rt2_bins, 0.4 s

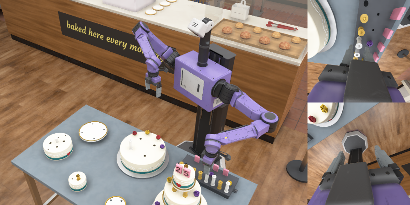R 334 -130 1006, 0 0 -100, 0 -100 0, 94. L 417 443 851, 0 0 -100, -95 -30 0, 35. Base. Camera 1371 1135 2202, -50 -61 -62, -78 63 1

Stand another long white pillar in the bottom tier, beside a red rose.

0 128 128 128 128 128 128 0 128 127 104 128 128 128 161 128 128 128
